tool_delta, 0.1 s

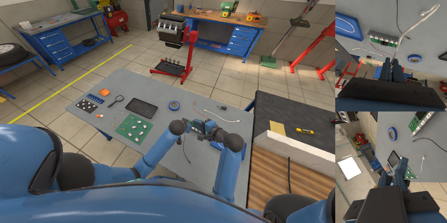R 162 556 318, -45 54 71, 17 83 -53, 22. L 122 653 359, 34 80 50, -88 9 46, 10. Base. Camera 873, 0 81 58, 100 0 0

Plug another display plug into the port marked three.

R523503491501506504500 L502499503500500500491 B500500500
